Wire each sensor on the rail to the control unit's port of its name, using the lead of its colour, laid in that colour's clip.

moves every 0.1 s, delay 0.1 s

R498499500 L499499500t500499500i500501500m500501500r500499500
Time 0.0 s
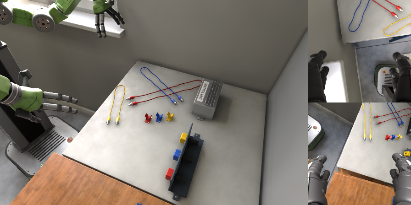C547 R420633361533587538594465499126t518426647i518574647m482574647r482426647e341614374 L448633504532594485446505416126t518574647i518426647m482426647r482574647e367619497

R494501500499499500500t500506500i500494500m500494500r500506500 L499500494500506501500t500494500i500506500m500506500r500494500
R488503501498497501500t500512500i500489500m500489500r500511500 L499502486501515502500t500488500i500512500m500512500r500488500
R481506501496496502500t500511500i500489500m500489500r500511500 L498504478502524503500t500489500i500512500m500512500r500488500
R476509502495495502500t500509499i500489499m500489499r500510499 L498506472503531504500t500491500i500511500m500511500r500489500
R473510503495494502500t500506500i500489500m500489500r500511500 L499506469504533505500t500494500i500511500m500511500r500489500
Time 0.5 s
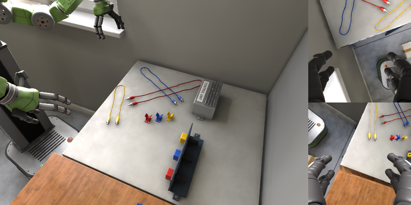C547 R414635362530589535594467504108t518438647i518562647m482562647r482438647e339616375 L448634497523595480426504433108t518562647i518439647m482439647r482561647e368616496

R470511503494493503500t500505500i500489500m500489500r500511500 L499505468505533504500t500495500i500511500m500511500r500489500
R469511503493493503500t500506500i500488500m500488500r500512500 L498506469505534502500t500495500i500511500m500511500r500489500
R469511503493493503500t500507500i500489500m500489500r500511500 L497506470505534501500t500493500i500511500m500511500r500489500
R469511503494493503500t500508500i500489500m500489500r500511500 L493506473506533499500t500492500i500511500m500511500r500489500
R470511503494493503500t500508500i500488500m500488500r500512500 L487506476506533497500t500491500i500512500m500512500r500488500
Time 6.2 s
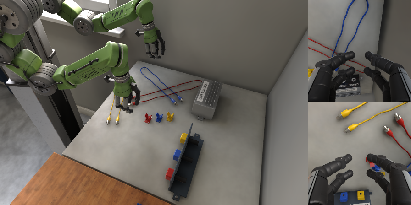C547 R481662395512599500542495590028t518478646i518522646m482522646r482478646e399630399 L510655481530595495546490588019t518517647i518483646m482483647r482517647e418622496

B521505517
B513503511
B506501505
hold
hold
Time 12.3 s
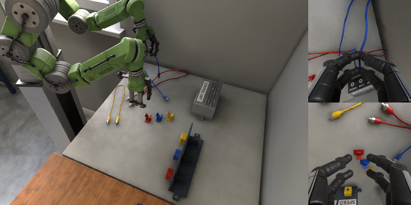C547 R491661401512599500538495592028t518478646i518522646m482522646r482478646e413630402 L501654480533594491573480565000t519504645i518494646m482495646r482505646e410623502

hold
hold
hold
hold
L499500500
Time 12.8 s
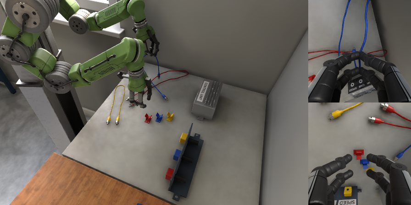C547 R491662401512599500538495592028t518478646i518522646m482522646r482478646e413630402 L501654480533594491573481565000t519504645i518494646m482495646r482505646e411623502

hold
hold
hold
hold
hold
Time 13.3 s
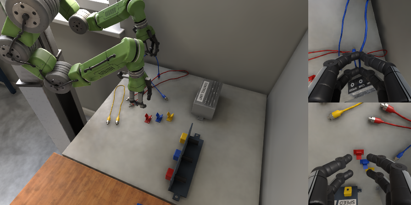C547 R491662401512599500538495592028t518478646i518522646m482522646r482478646e413630402 L501654480533594491573481565000t519504645i518494646m482495646r482505646e411623502

hold
hold
L495488503e500500500
L491477505e499498500
L489473506e499496500
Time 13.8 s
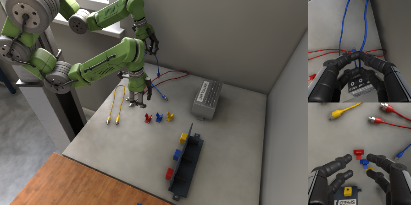C547 R491662401512599500538495592028t518478646i518522646m482522646r482478646e413630402 L500651481533594491573481565000t519504645i518494646m482495646r482505646e411623502

L490475506501500500500e501496500
L493484504e502498500
hold
hold
hold
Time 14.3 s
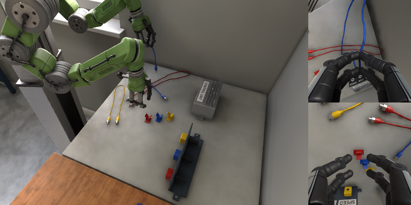C547 R491662401512599500538495592028t518478646i518522646m482522646r482478646e413630402 L497642482533594492573480565000t519504645i518494646m482495646r482505646e411622502

hold
hold
hold
hold
hold
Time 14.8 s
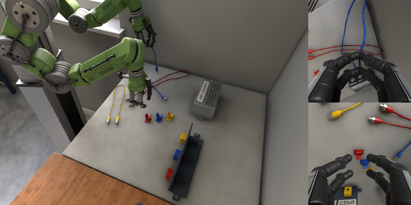C547 R491662401512599500538495592028t518478646i518522646m482522646r482478646e413630402 L497643482533594492573480565000t519504645i518494646m482495646r482505646e411622502

hold
hold
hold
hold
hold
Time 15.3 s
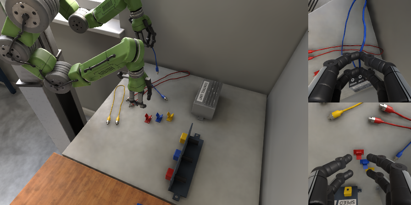C547 R491662401512599500538495592028t518478646i518522646m482522646r482478646e413630402 L497643482533594492573480565000t519504645i518494646m482495646r482505646e411622502

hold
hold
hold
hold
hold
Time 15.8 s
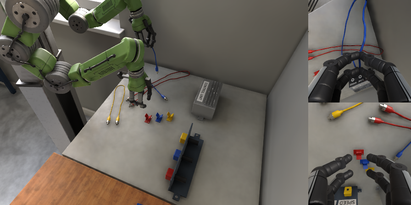C547 R491662401512599500538495592028t518478646i518522646m482522646r482478646e413630402 L497643482533594492573480565000t519504645i518494646m482495646r482505646e411622502

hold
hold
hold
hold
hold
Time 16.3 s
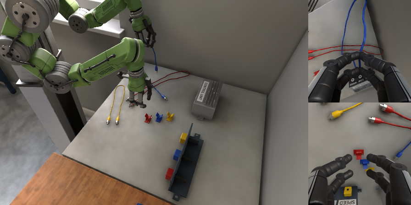C547 R491662401512599500538495592028t518478646i518522646m482522646r482478646e413630402 L497643482533594492573480565000t519504645i518494646m482495646r482505646e411622502

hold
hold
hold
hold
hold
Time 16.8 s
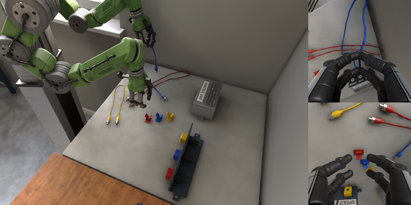C547 R491662401512599500538495592028t518478646i518522646m482522646r482478646e413630402 L497643482533594492573480565000t519504645i518494646m482495646r482505646e411622502

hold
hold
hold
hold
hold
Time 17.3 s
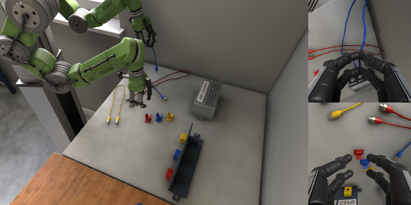C547 R491662401512599500538495592028t518478646i518522646m482522646r482478646e413630402 L497643482533594492573480565000t519504645i518494646m482495646r482505646e411622502

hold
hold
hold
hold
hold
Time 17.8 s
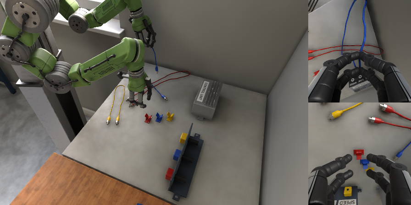C547 R491662401512599500538495592028t518478646i518522646m482522646r482478646e413630402 L497643482533594492573480565000t519504645i518494646m482495646r482505646e411622502

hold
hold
L509502490499500500500
L518505479498499500500
L523507474
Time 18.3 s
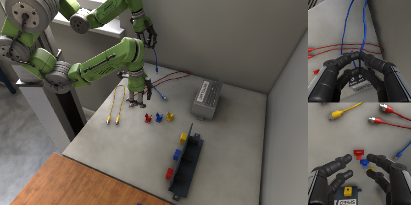C547 R491661401512599500538495592028t518478646i518522646m482522646r482478646e413630402 L499643480533594491573481565000t519504645i518494646m482495646r482505646e413622501

L524507474498499501500
L524507474
L523507473497500500500
L522507473497500500500
L522508474498499500500
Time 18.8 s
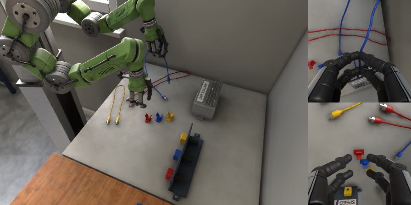C547 R491662401512599500538495592028t518478646i518522646m482522646r482478646e413630402 L513648465531594488573484567000t519504645i518494646m482495646r482505646e428624497

L518515479498499500500
L513521486
L504521495
L496519504499500500500
L489524513501500502500
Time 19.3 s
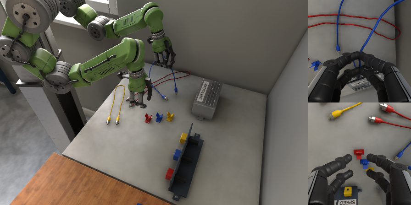C547 R491662401512599500538495592028t518478646i518522646m482522646r482478646e413630402 L520657457530594487572486568000t519504645i518494646m482495646r482505646e435627493

L485532519503500505500
L482538523505501509500
L481538524506501511500
L483530521506501512500
L487521517505501511500
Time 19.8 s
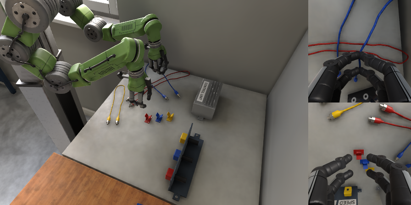C547 R491662401512599500538495592028t518478646i518522646m482522646r482478646e413630402 L511675468517598494574492566000t519504645i518494646m482495646r482505646e430631496

L491514513504500510500
L492512510503500509500
L494516506503500507500
L496519503502500504500
L498513502
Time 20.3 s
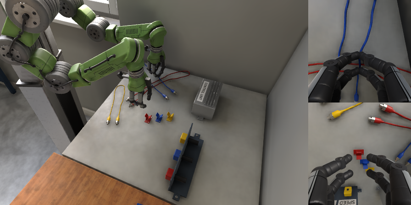C547 R491662401512599500538495592028t518478646i518522646m482522646r482478646e413630402 L507684474500600500575500566000t519504645i518494646m482495646r482505646e433630496

L499504501
hold
hold
R502501506500503499500 Lt500465472i500548455m500547456r500453456
R507503513501506498500 Lt500475482i500537470m500537471r500464471
